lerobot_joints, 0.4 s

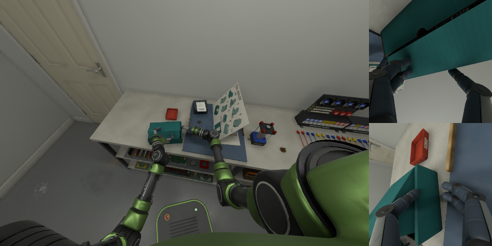R joints 10 6 78 93 -65 57, 641 -136 64, 67 46 -58, -9 -72 -69, 46, tips 0 -32 146, 12 31 147, -12 31 146. L joints -29 -6 106 -65 -43 -61, 589 16 141, 77 -40 -50, 60 73 33, 73, tips 0 45 146, 12 -47 146, -12 -44 146. Torso joints 644. Base. Head -12 52. Camera 102 -15 844, 60 -13 -79, -21 -98 0
{"right_j1.pos": 9.9, "right_j2.pos": 5.7, "right_j3.pos": 78.2, "right_j4.pos": 92.7, "right_j5.pos": -65.0, "right_j6.pos": 57.1, "right_grip.pos": 36, "right_thumb_x.pos": 0.0, "right_thumb_y.pos": -31.8, "right_thumb_z.pos": 145.6, "right_index_x.pos": 11.5, "right_index_y.pos": 30.7, "right_index_z.pos": 146.5, "right_middle_x.pos": -11.5, "right_middle_y.pos": 31.1, "right_middle_z.pos": 146.3, "left_j1.pos": -29.5, "left_j2.pos": -6.3, "left_j3.pos": 105.8, "left_j4.pos": -64.8, "left_j5.pos": -43.3, "left_j6.pos": -60.8, "left_grip.pos": 58, "left_thumb_x.pos": 0.0, "left_thumb_y.pos": 45.3, "left_thumb_z.pos": 145.7, "left_index_x.pos": 11.5, "left_index_y.pos": -46.7, "left_index_z.pos": 146.4, "left_middle_x.pos": -11.5, "left_middle_y.pos": -43.7, "left_middle_z.pos": 146.2, "t1.pos": 644.3, "forward.pos": 0.0, "left.pos": 0.0, "turn_left.pos": 0.0, "pan.pos": -11.9, "tilt.pos": 51.9}

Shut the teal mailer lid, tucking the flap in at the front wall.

{"right_j1.pos": 9.7, "right_j2.pos": 5.7, "right_j3.pos": 77.7, "right_j4.pos": 91.4, "right_j5.pos": -64.7, "right_j6.pos": 57.3, "right_grip.pos": 24, "right_thumb_x.pos": 0.0, "right_thumb_y.pos": -16.7, "right_thumb_z.pos": 142.5, "right_index_x.pos": 11.5, "right_index_y.pos": 30.9, "right_index_z.pos": 146.8, "right_middle_x.pos": -11.5, "right_middle_y.pos": 30.7, "right_middle_z.pos": 146.1, "left_j1.pos": -31.0, "left_j2.pos": -7.1, "left_j3.pos": 89.2, "left_j4.pos": -108.0, "left_j5.pos": -45.8, "left_j6.pos": -1.1, "left_grip.pos": 57, "left_thumb_x.pos": 0.0, "left_thumb_y.pos": 45.5, "left_thumb_z.pos": 145.5, "left_index_x.pos": 11.5, "left_index_y.pos": -43.6, "left_index_z.pos": 147.1, "left_middle_x.pos": -11.5, "left_middle_y.pos": -43.2, "left_middle_z.pos": 146.2, "t1.pos": 643.6, "forward.pos": 0.1, "left.pos": 0.0, "turn_left.pos": 0.0, "pan.pos": -11.8, "tilt.pos": 52.0}
